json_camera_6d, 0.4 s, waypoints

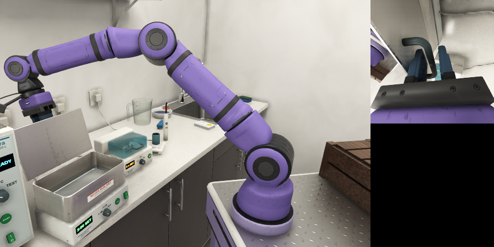R -435 12 873, 28 94 19, -85 15 51, 24. Camera 1522, 4 -94 -35
{"arm": {"position": [-0.435, 0.012, 0.873], "rotation": [-0.449, 0.308, -0.839, -0.848, 0.148, 0.509], "gripper": 0.024}}

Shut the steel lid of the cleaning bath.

{"arm": {"position": [-0.435, 0.012, 0.873], "rotation": [-0.450, 0.300, -0.841, -0.849, 0.150, 0.507], "gripper": 0.009}}
